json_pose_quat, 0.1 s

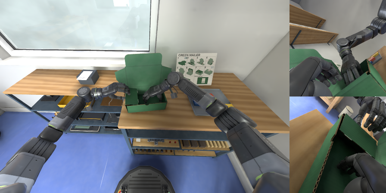R 543 -54 16, 7 2 -100, 1 100 2, 89, tips 8 -4 124, 21 98 126, 4 102 125, -13 99 122, -28 97 106. L 530 118 89, 20 -77 -61, -7 61 -79, 36, tips 15 -21 124, 21 -72 125, 4 -73 125, -12 -73 121, -28 -75 110. Base. Head 0 42. Camera 122 2 520, 68 0 -73, 0 -100 0
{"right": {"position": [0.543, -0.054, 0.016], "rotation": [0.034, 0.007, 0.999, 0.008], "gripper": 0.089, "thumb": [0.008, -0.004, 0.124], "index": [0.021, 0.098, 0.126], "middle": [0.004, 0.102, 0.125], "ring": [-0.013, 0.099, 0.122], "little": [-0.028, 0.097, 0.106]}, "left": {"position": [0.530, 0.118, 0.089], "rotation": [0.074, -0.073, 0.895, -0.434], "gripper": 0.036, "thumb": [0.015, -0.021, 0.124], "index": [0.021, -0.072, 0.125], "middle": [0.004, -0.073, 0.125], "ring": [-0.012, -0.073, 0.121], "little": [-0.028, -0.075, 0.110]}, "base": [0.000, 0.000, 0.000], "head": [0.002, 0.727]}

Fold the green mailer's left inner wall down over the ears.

{"right": {"position": [0.540, -0.057, 0.000], "rotation": [0.025, 0.009, 1.000, 0.008], "gripper": 0.075, "thumb": [0.015, 0.006, 0.126], "index": [0.021, 0.092, 0.127], "middle": [0.004, 0.099, 0.126], "little": [-0.028, 0.099, 0.105]}, "left": {"position": [0.531, 0.117, 0.088], "rotation": [0.071, -0.074, 0.899, -0.427], "thumb": [0.016, -0.022, 0.124], "middle": [0.003, -0.072, 0.125]}}
